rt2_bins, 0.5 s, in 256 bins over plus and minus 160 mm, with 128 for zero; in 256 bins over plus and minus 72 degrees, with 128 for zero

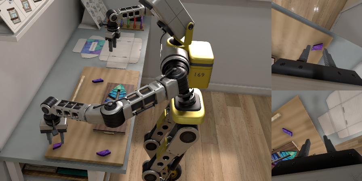R 389 -402 169, 0 0 -100, -29 -96 0, 45. L 563 304 66, 0 0 -100, 99 15 0, 43. Base. Camera 180 1257 1097, 3 -80 -60, -100 -6 3

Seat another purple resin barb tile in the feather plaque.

0 128 128 128 128 128 128 150 129 131 120 128 128 128 155 128 128 128
